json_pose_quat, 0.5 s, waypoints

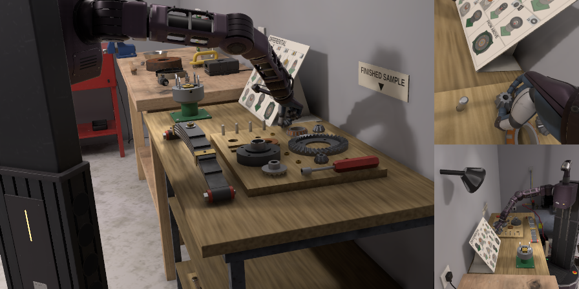R 559 -429 33, 2 10 -99, 98 -21 0, 20, tips 13 16 91, 14 60 92, 5 38 52, -9 36 47, -19 35 43. Base. Camera -1008 -984 514, 84 44 -31, 44 -90 -7
{"arm": {"position": [0.559, -0.429, 0.033], "rotation": [0.034, -0.778, -0.626, -0.041], "gripper": 0.020, "thumb": [0.013, 0.016, 0.091], "index": [0.014, 0.060, 0.092], "middle": [0.005, 0.038, 0.052], "ring": [-0.009, 0.036, 0.047], "little": [-0.019, 0.035, 0.043]}, "base": [0.000, 0.000, 0.000]}

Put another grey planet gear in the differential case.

{"arm": {"position": [0.558, -0.429, 0.037], "rotation": [-0.079, -0.772, -0.623, 0.101], "gripper": 0.006, "thumb": [0.013, 0.025, 0.088], "index": [0.016, 0.050, 0.088]}}
